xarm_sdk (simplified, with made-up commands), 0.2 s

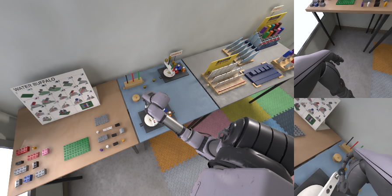R 424 -352 130, 0 0 -100, 94 -34 0, 9, tips 15 29 108, 22 61 110, 5 45 64, -12 42 58, -27 39 53. L 77 288 52, -41 -34 -84, -86 -17 49, 96, tips 15 12 123, 26 -105 124, 5 -106 125, -16 -106 122, -40 -102 103. Base. Head -53 60. Camera 200 -53 856, 30 -40 -87, -80 -60 0
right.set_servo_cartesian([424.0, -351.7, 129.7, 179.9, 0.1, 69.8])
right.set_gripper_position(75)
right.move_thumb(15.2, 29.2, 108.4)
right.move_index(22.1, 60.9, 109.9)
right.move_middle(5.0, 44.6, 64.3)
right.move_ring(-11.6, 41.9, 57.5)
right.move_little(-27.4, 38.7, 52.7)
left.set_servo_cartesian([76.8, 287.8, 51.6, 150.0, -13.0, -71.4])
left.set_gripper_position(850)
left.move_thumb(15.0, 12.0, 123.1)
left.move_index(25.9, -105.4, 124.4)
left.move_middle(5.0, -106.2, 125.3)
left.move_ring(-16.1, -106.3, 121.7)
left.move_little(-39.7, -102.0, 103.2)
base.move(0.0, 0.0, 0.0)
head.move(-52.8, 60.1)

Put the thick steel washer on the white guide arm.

right.set_servo_cartesian([422.7, -354.2, 126.7, 180.4, -4.3, 69.8])
right.set_gripper_position(0)
right.move_thumb(15.7, 33.3, 107.0)
right.move_index(22.2, 56.6, 107.6)
right.move_middle(5.0, 44.6, 64.2)
right.move_ring(-11.5, 41.5, 57.8)
right.move_little(-27.2, 38.8, 52.9)
left.set_servo_cartesian([76.7, 287.6, 51.6, 149.9, -13.0, -71.4])
base.move(0.0, -0.2, 0.0)
